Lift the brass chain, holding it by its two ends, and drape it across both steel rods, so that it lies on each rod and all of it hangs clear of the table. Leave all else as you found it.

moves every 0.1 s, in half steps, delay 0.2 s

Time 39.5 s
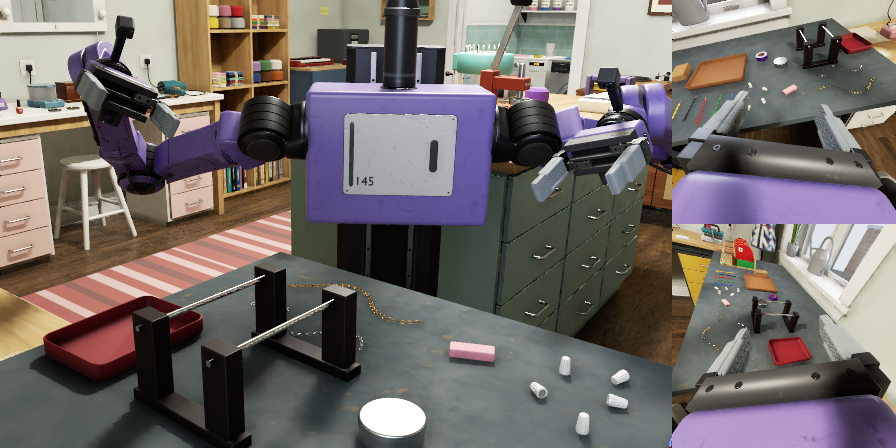C517 R436534461551518416427458446094e402577572 L576553447437535431438530572094e663558546

hold
R506504500501500501500 L496502499501500499500
R513510499506500503490 L487506496504500499489
R525524497513500504500 L473514490508500494500
R540538494521500507490 L456524484514502492490
R555556493530498510500 L441532480521502487500
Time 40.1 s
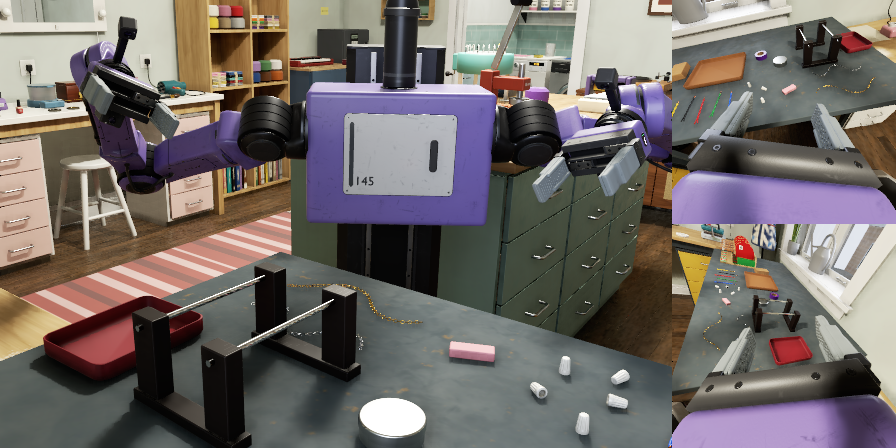C517 R438536461551522417427459445084e402576572 L574554447437537432438529573083e663555544

R571566492535498513490 L427538477525502486489
R576574492538498513500 L419542473528502483500
R581576493540500514491 L417544473528502483489
R581576493542500514500 L415544472530502482500
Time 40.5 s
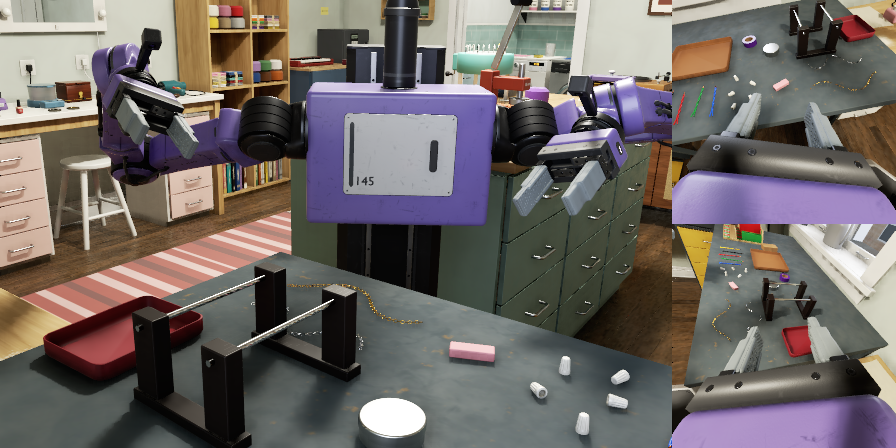C517 R449546460549540423430465437064e399570569 L562560443440551439441524577062e660539530

R582576495542500514490 L415544474531502483490
R581574496541498516500 L415544474530502485500
R581574496540498514490 L417544473530502485493
R578574496540498514500 L419544476527502484500
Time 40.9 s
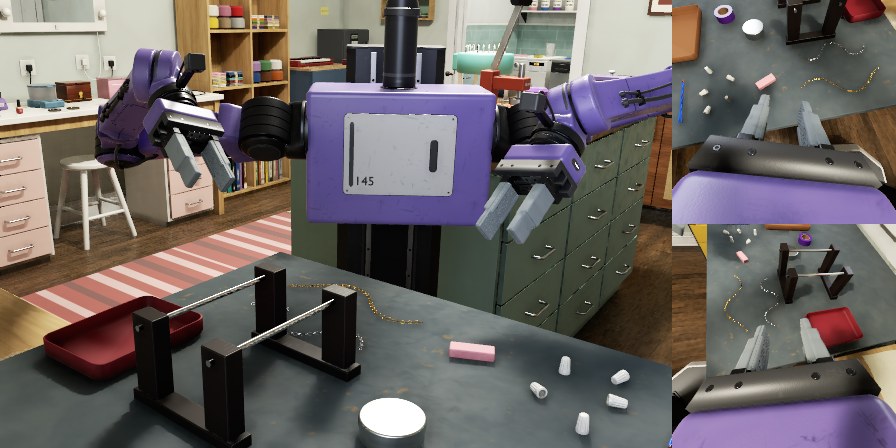C517 R463560459545562436433476430045e396559558 L548568438446568450444515582041e646523513

R578576496540498514500 L424546477527502484500
R576578497538498513500 L429550480524502487500
R574578497537498511500 L439556481521502487500
R566574499534500511500 L448556484518502490500
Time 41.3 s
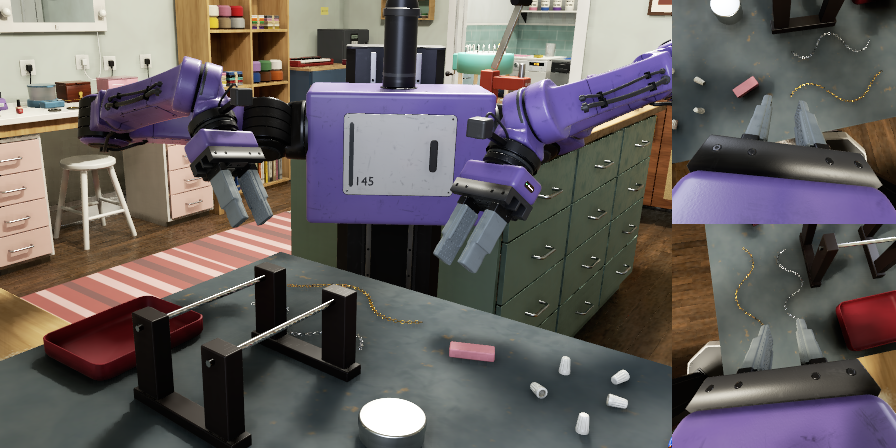C517 R477573458540579453436488424035e396547541 L534576433452580463446507584034e630518499

R557570500530500510500 L456552487516500490500
R544556499523500509500 L465542490511500494500
R531540500516500504500 L476530493507500496500
R518524501508500503500 L484518496504500499500
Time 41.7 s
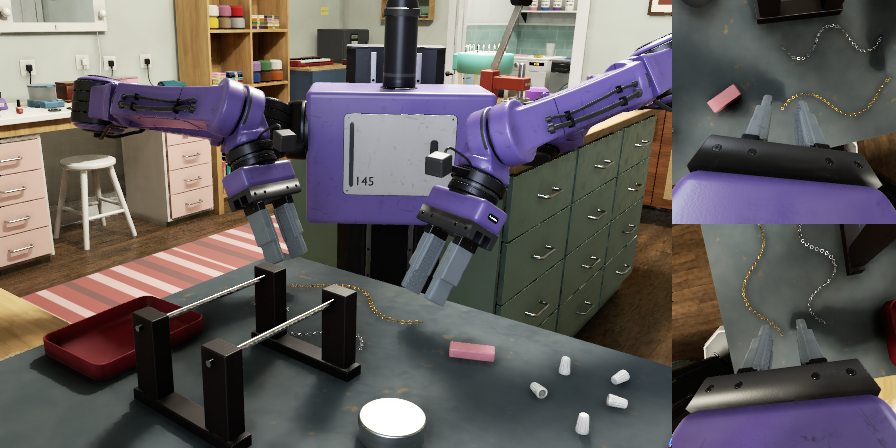C517 R487585458534589469436498423035e402539526 L526586431457586472447501585034e619520491

R510510501
hold
hold
R500500500
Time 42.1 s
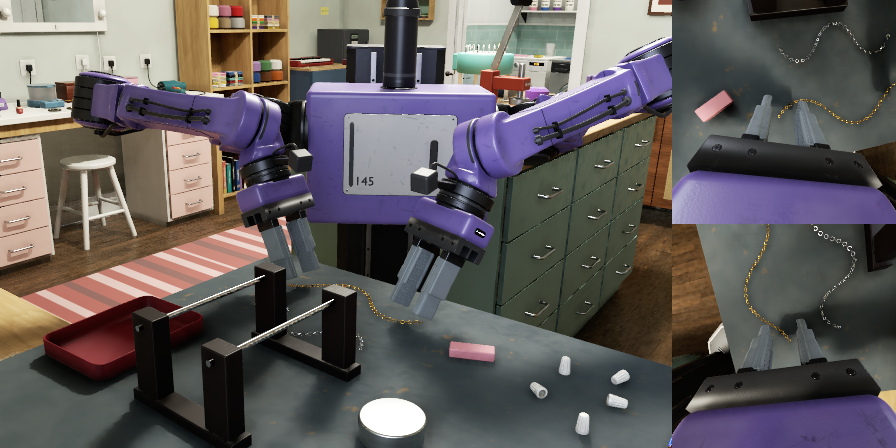C517 R489588458533590473436500423035e403537522 L524588430457586473447500585034e617521489

R500502500 L500502500
R500506500 L500506500
R500508500500498500500 L500508500
R500510500 L500510500
R500510500 L499510501
R500512500 L499510501501502499500
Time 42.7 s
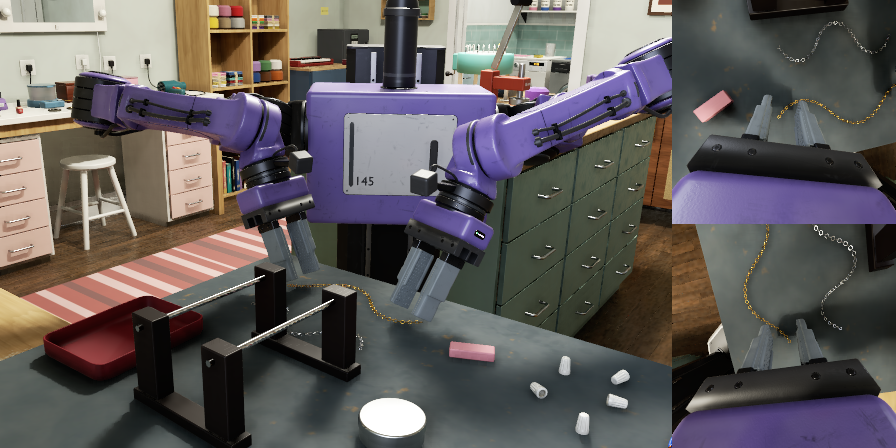C517 R489589458533590473437500423035e403538522 L524589430457586473447500585034e617522489

R500510500 L499510501
R500508500 L500508500
R500508500 L500508500
R500508500 L501508499
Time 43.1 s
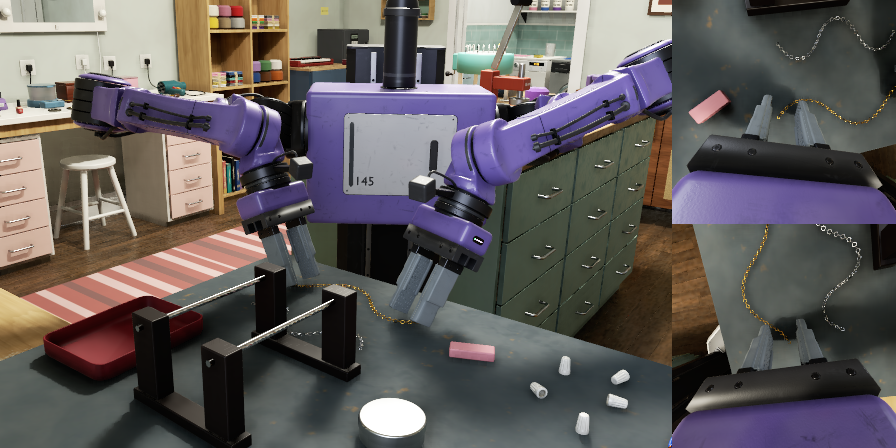C517 R489591458533590473437500422035e403538522 L524591430458587474447500585034e616522488

R500508500 L500508500
R500506500 L500508500
R500508500 L500510500
R500500500 L500500500
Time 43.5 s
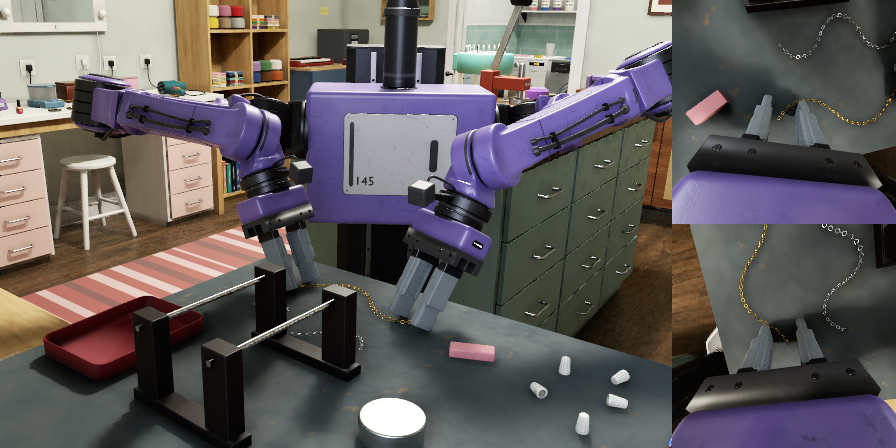C517 R489592458533590473437500422035e403539522 L524592430458587474448500585034e616523488

hold
hold
hold
hold
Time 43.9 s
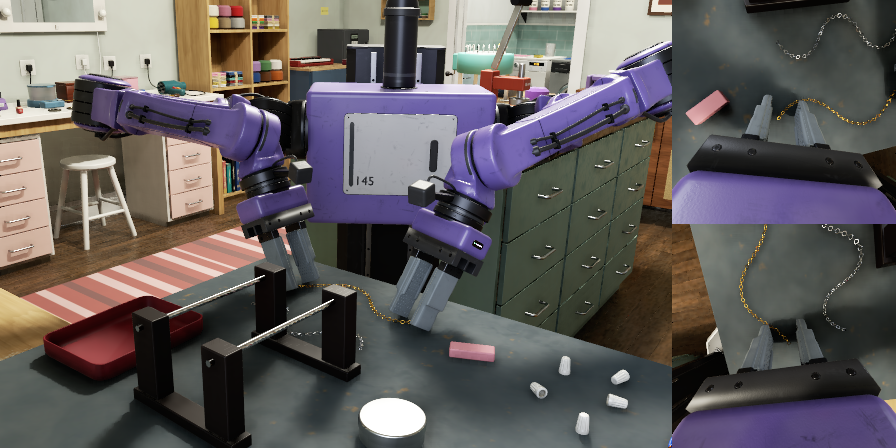C517 R489592458533590473437500423035e403539522 L524592430458587474448500585034e616523488

hold
R500500500500500500465 L500500500500500500466
hold
hold
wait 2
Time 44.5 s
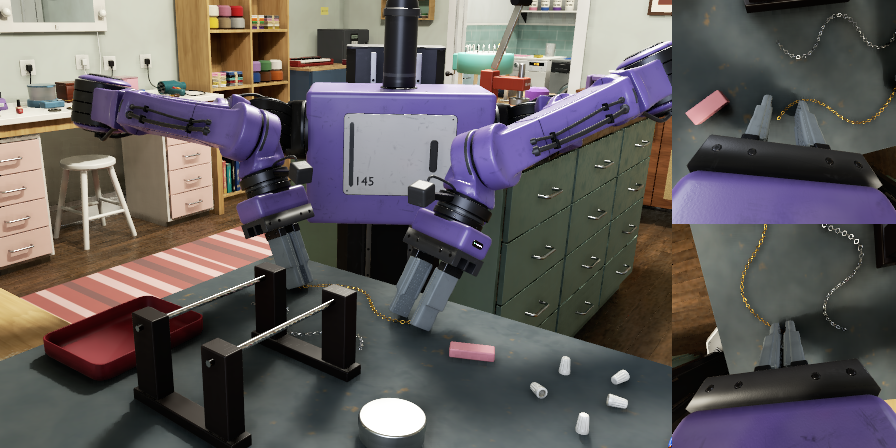C517 R489592458533590473437500422003e403539522 L524592430458587474448500585034e616523488

hold
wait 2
R500492497 L499492499499500501500
R499482496500502500500 L499482496497500503500
R497462492499504499500 L497462492497500506500
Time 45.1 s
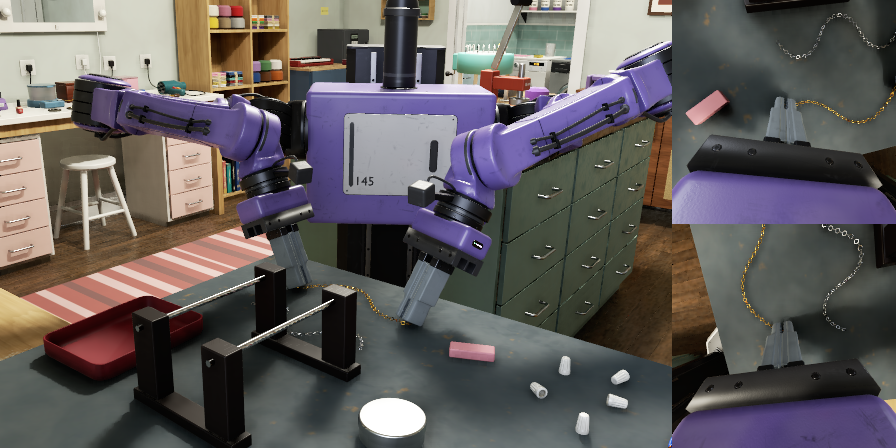C517 R489592458533590473437500423003e403538522 L524592430458587474448500585003e616523488

R494446489499506499500 L497446489496500507500
R492426483499508499500 L492426483493500510500
R489414477499510499500 L489414477493498513500
R483406469499512499500 L485406465491498514500
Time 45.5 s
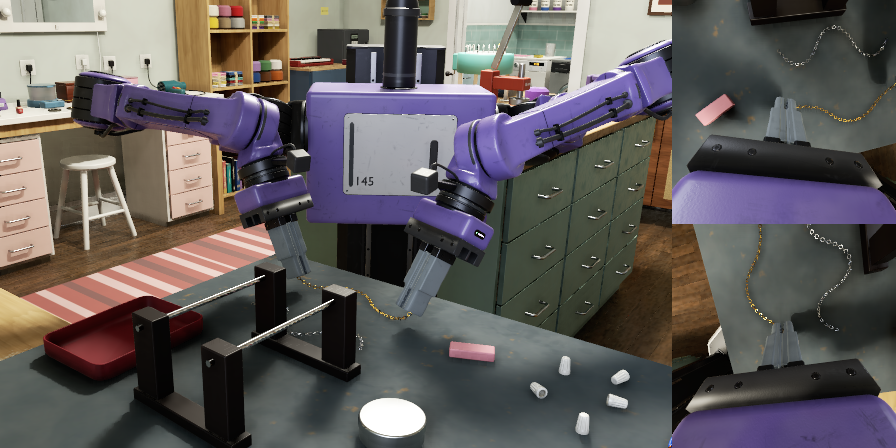C517 R488585456533590472435500424003e404536523 L523585429455585472448500585003e617521490

R477406458499512499500 L480404455490500516500
R472406446497514497500 L475406443489500517500
R468410436496516499500 L469410435489500520500
R463414429496518499500 L466416426487500521500
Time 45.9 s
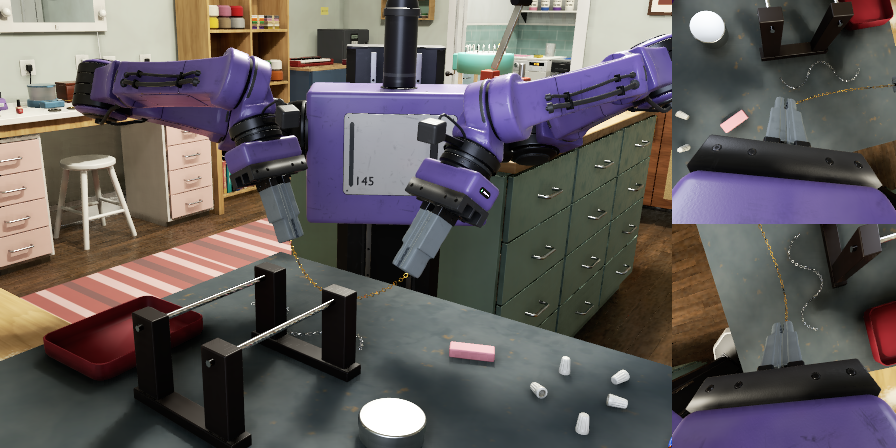C517 R485569450532589469430500429003e406531522 L521569423448579468447500585003e616520490

R462422425496518499500 L463422421487500521500
R461438421497518497500 L462436416487500521500
R458454418496518496500 L461452412486500523500
R455476415494518497500 L458474409486500523500
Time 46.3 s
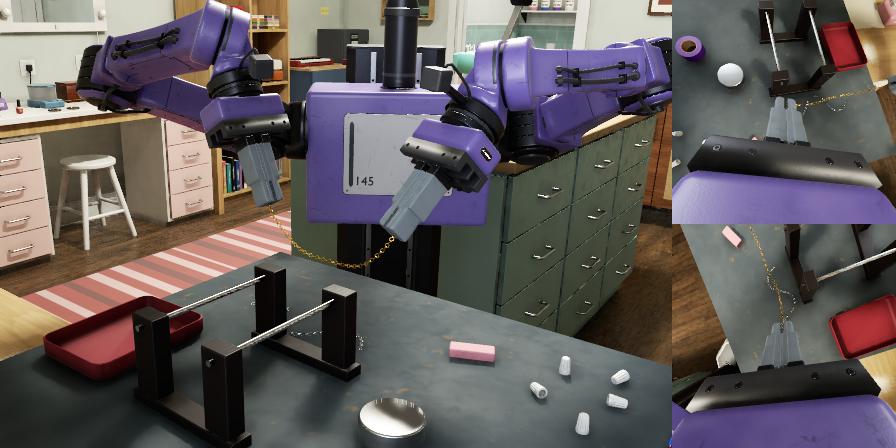C517 R479555438530588464423500436003e410526518 L515554410439570463447500585003e609523486

R455492412494518497500 L458490409484500521500
R459504419496516499500 L462502416486500520500
R465508431496514499500 L469508426487498518500
R473508450496510499500 L477508446491498514500
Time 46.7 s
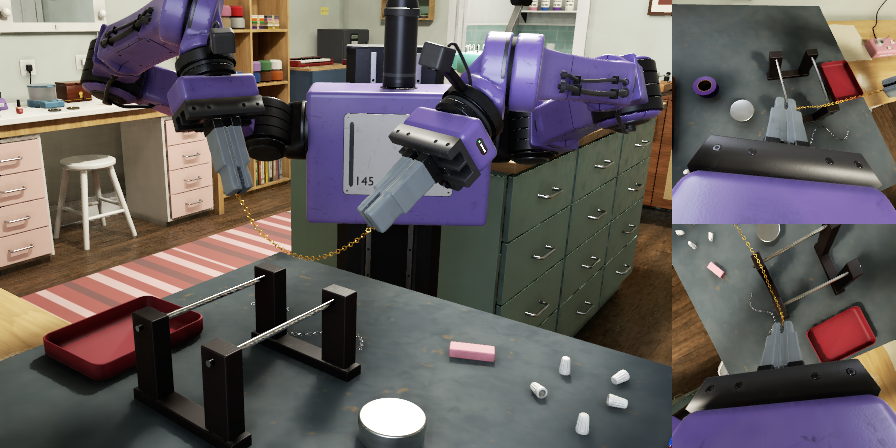C517 R472551423528587459417500445003e413524514 L507550395431560459448499585003e598530481

R483506469497508500500 L485506465493498510500
R492502483 L490502482
R496500493
hold
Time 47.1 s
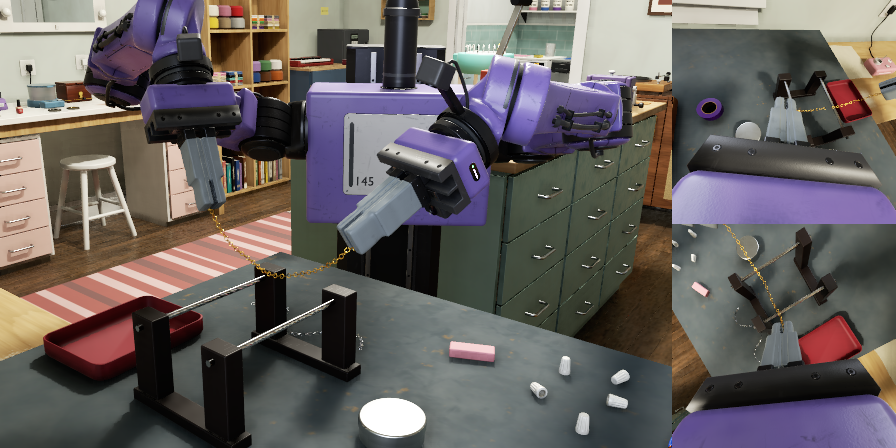C517 R467552415526586456414500450003e415525511 L504551386427552455448500585003e591536479

hold
hold
hold
hold
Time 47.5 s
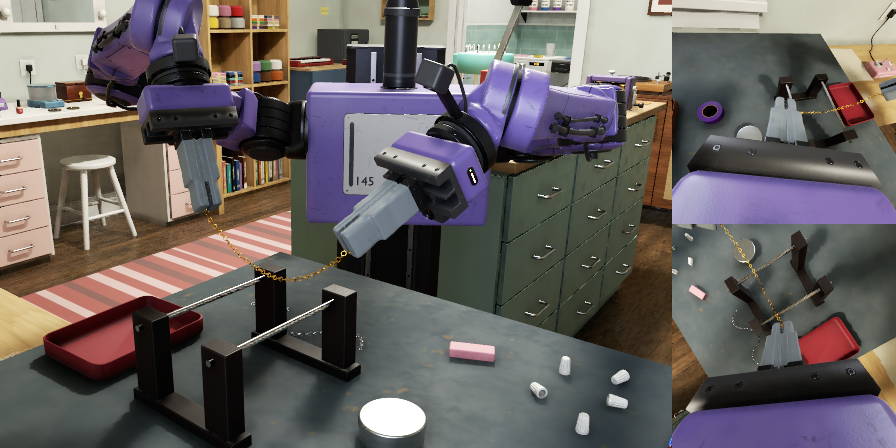C517 R467552414525586456413500450003e415525511 L503551385427551455447500585003e591536479

hold
hold
hold
hold
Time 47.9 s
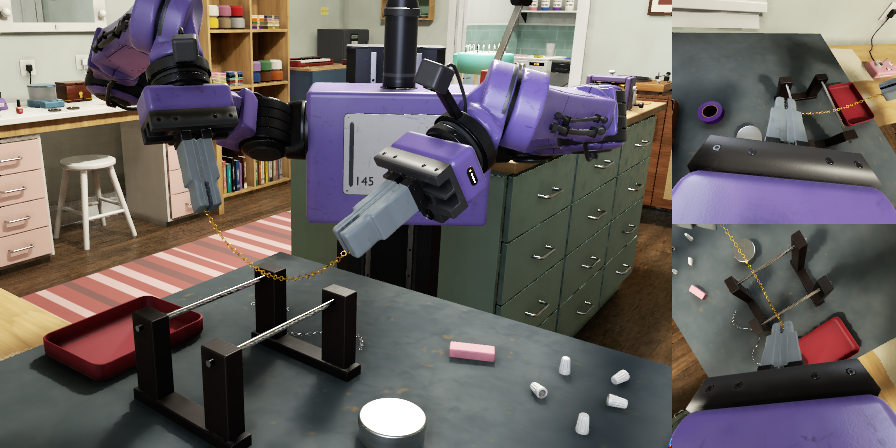C517 R467552414525586456413500450003e415525511 L503551385427551455447500585003e591536479

hold
hold
hold
hold
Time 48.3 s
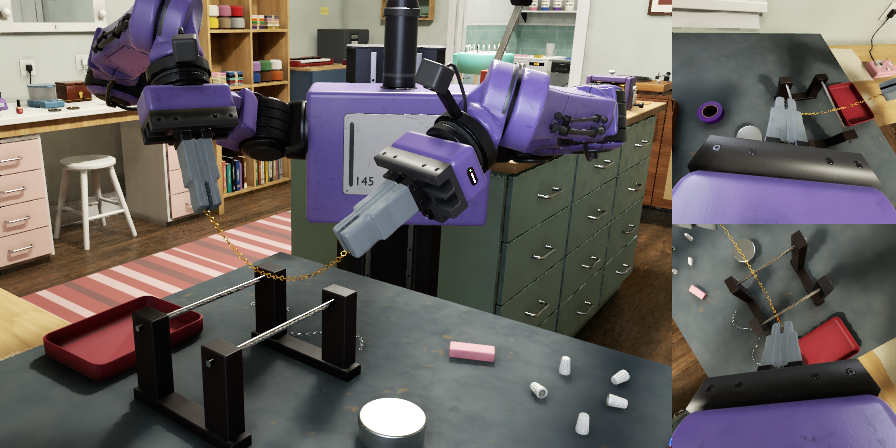C517 R467552414525586456413500450003e415525511 L503551385427551455447500585003e591536479

hold
hold
hold
hold
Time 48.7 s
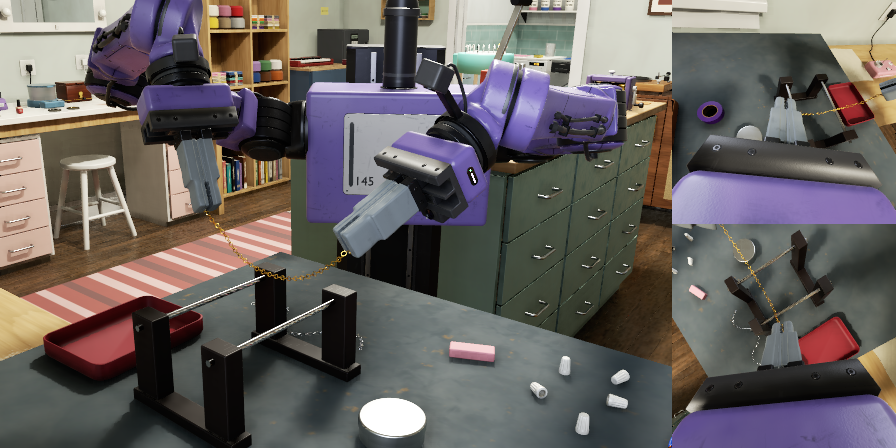C517 R467552414525586456413500450003e415525511 L503551385427551455447500585003e591536479

hold
hold
hold
hold
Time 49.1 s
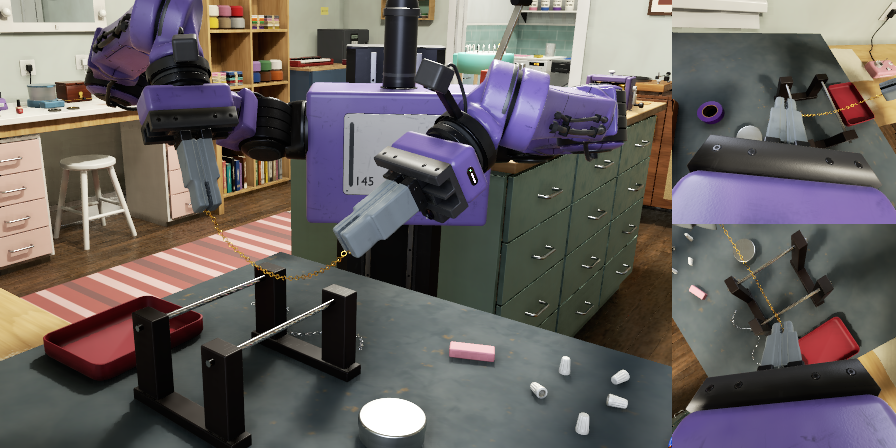C517 R467552414525586456413500450003e415525511 L503551385427551455447500585003e591536479

hold
hold
hold
hold
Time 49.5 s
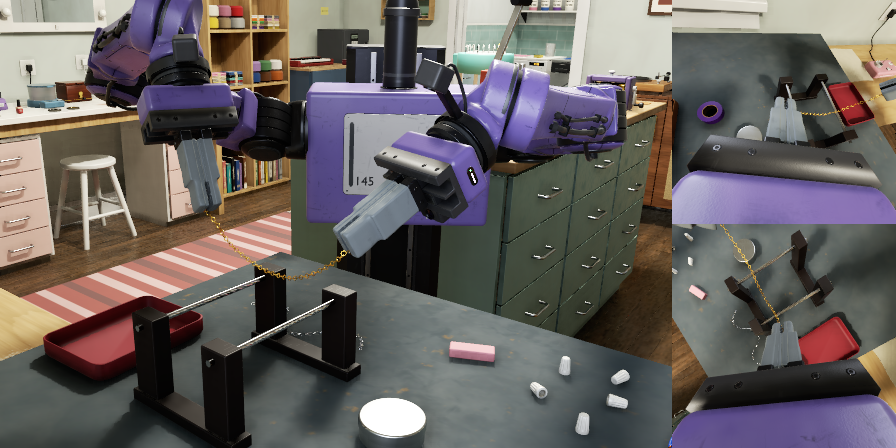C517 R467552414525586456413500450003e415525511 L503551385427551455447500585003e591536479

hold
hold
hold
hold
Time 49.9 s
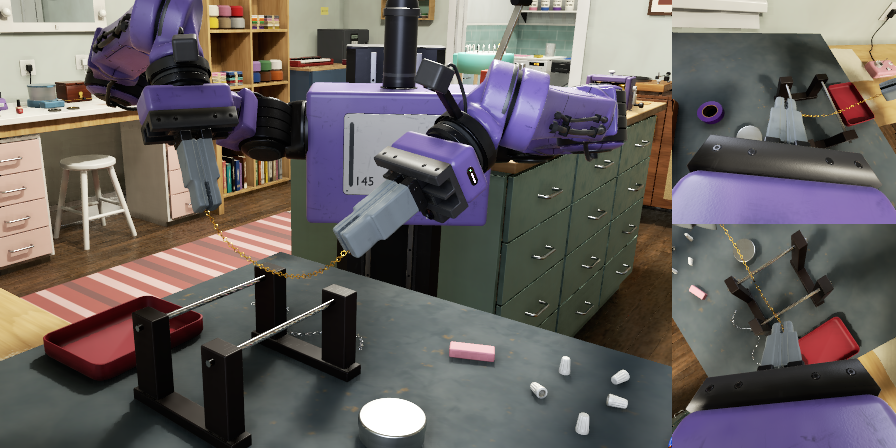C517 R467552414525586456413500450003e415525511 L503551385427551455447500585003e591536479

hold
hold
hold
R500506500 L500506500
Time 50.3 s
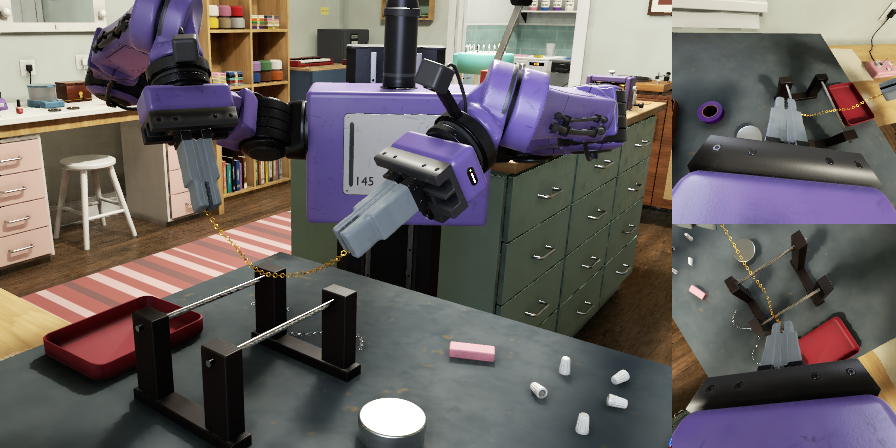C517 R467552414525586456413500450003e415525511 L503551385427551455447500585003e591536479

R503512500 L499514501
R504526499 L499526501
R504538499 L496538501
R503548497 L494548503
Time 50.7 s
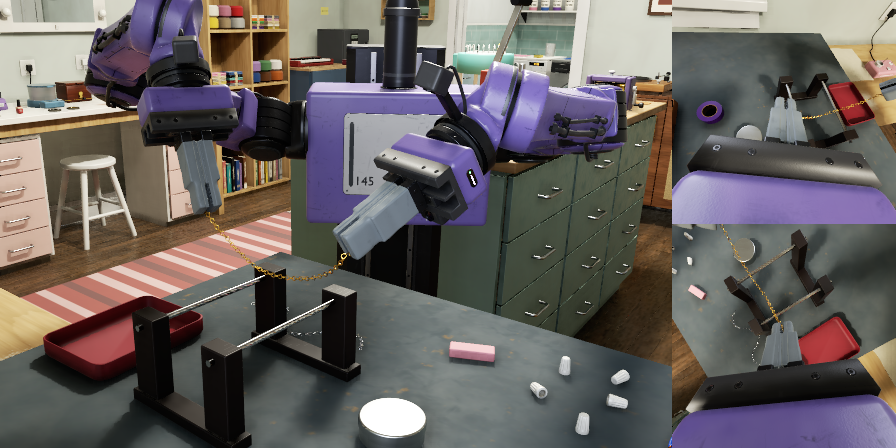C517 R467553414525586456413500450003e415525511 L503552386427551455447500585003e591537479

R503554497500500497500 L494556503
R503556497 L497556503501502499500
R503556500 L499556501
R503554500 L500552500
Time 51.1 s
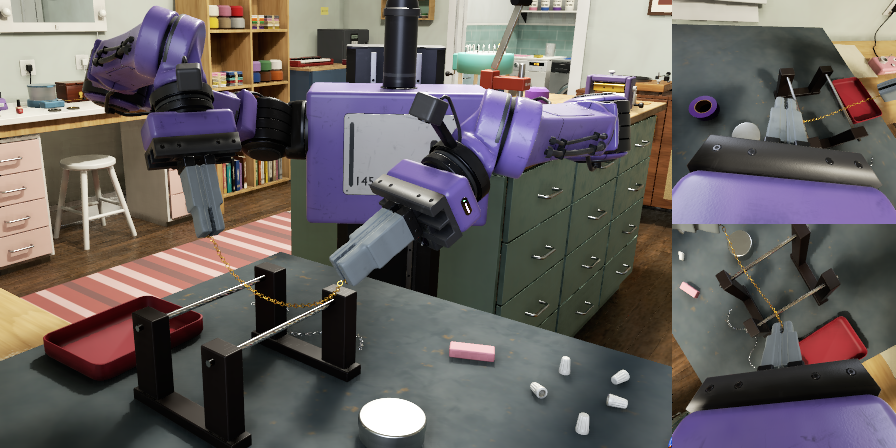C517 R468561414526586456413500450003e414529510 L502560386427551455447500585003e593541478

R503554500 L499550501
R503552497 L500546503
R507548496 L499544504
R508542494 L497538503
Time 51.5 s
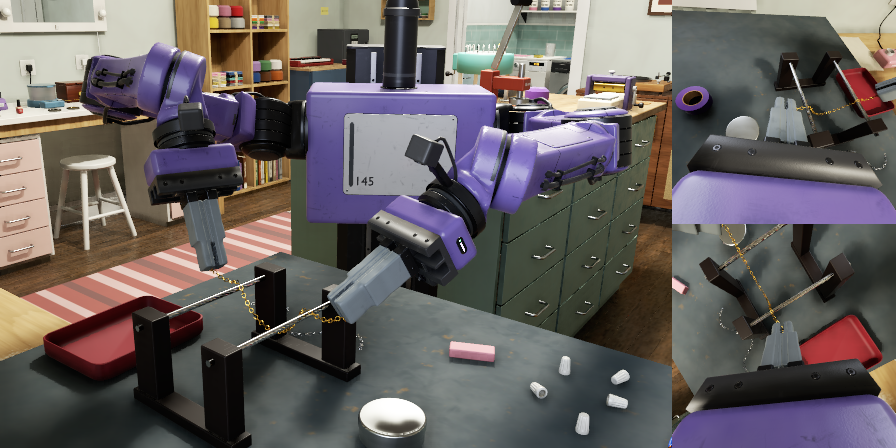C517 R468571414526586456413501450003e412532510 L502570386427552456448500586003e593545477

R510536493 L497530503e500504500
R508526494 L497520503e500502500
R504516496 L499512501
R503508497 L499506501
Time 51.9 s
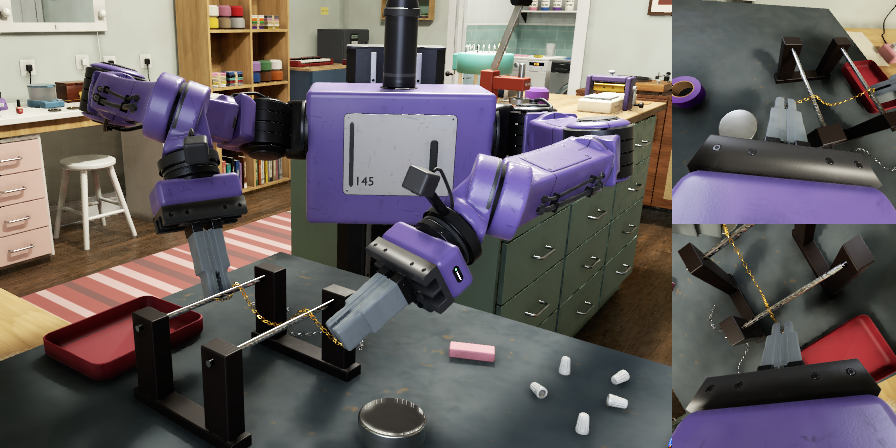C517 R470578413526586456413501450003e413534509 L502576386427552456448500585003e594547477

hold
hold
hold
hold
